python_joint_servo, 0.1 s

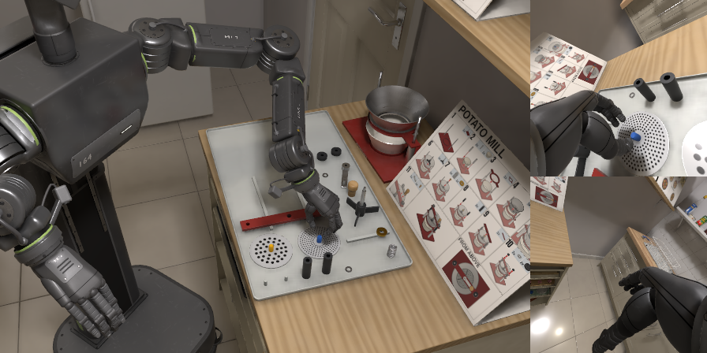R joints 142 87 -119 137 80 -80 51, 401 -300 318, 0 0 -100, 100 0 0, 81, tips 13 -10 103, 18 89 104, 3 90 105, -11 90 102, -24 88 86. L joints 70 55 -95 110 34 -60 76, 528 218 59, 0 0 -100, -100 -6 0, 26, tips 13 -20 104, 20 -58 105, 5 -59 105, -8 -34 56, -18 -33 51. Torso joints 775. Base. Camera 848 -521 1012, -38 60 -70, 84 54 0
right.servo_j([2.475, 1.520, -2.077, 2.397, 1.395, -1.395, 0.888])
right.gripper.move(0.081)
right.move_thumb(0.013, -0.010, 0.103)
right.move_index(0.018, 0.089, 0.104)
right.move_middle(0.003, 0.090, 0.105)
right.move_ring(-0.011, 0.090, 0.102)
right.move_little(-0.024, 0.088, 0.086)
left.servo_j([1.228, 0.964, -1.666, 1.916, 0.592, -1.040, 1.335])
left.gripper.move(0.026)
left.move_thumb(0.013, -0.020, 0.104)
left.move_index(0.020, -0.058, 0.105)
left.move_middle(0.005, -0.059, 0.105)
left.move_ring(-0.008, -0.034, 0.056)
left.move_little(-0.018, -0.033, 0.051)
torso.move(0.775)
base.move(0.000, 0.000, 0.000)

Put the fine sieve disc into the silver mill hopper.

left.servo_j([1.214, 0.958, -1.668, 1.903, 0.577, -1.029, 1.340])
left.move_index(0.020, -0.058, 0.106)
left.move_middle(0.005, -0.058, 0.105)
left.move_ring(-0.009, -0.034, 0.055)
left.move_little(-0.018, -0.034, 0.050)
